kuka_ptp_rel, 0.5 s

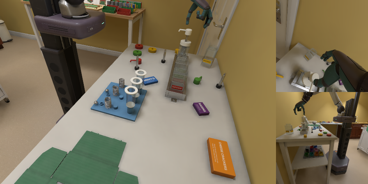R joints 0 38 29 85 -55 36 60, 651 174 1097, -1 0 -100, 100 -5 -1, 74, tips 16 2 124, 24 91 126, 7 92 126, -10 40 66, -21 39 60. Torso joints 782. Base. Camera 582 -708 1289, -18 76 -63, 96 28 7

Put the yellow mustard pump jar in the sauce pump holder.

PTP_REL {A1 -8.45, A2 20.08, A3 -3.29, A4 -28.64, A5 -0.82, A6 9.89, A7 1.77}
GRIP(74.0)
